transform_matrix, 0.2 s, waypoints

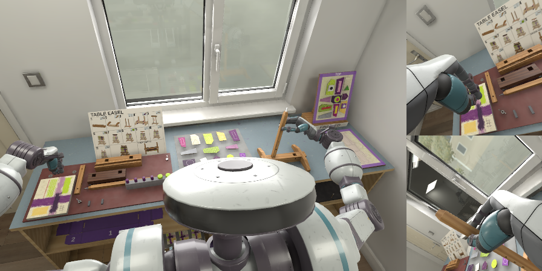R 765 -521 291, 6 100 -3, 100 -5 5, 14, tips 21 41 153, 29 75 154, 6 75 154. L 659 584 278, 0 0 -100, -98 -17 0, 0, tips 18 -58 148, 32 -58 153, 4 -63 154. Base. Camera -136 110 1112, 73 -16 -67, -19 -98 2
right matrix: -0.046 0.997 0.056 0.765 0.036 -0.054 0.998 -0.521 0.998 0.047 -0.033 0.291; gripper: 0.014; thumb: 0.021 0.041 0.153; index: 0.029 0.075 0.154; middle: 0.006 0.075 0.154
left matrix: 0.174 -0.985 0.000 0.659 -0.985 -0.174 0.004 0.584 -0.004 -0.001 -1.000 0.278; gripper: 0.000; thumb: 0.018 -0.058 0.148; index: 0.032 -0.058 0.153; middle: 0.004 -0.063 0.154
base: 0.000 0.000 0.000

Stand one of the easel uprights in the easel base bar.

right matrix: -0.018 0.998 0.055 0.772 0.020 -0.055 0.998 -0.527 1.000 0.020 -0.019 0.285; gripper: 0.001; thumb: 0.023 0.074 0.140; index: 0.029 0.053 0.145; middle: 0.006 0.063 0.149
left matrix: 0.174 -0.985 0.000 0.660 -0.985 -0.174 0.004 0.584 -0.003 -0.001 -1.000 0.278; thumb: 0.022 -0.070 0.142; index: 0.031 -0.050 0.149; middle: 0.005 -0.057 0.151
